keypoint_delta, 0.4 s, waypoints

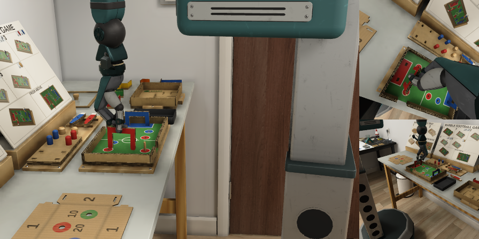R -145 377 1030, 56 80 -21, -75 60 27, 0, tips 41 52 116, 20 45 120, 5 40 64. Base. Camera 463, -1 33 94, 100 2 0

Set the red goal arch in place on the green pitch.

R494506470504500513504500511t497500501i500501499m500500500 B500500500
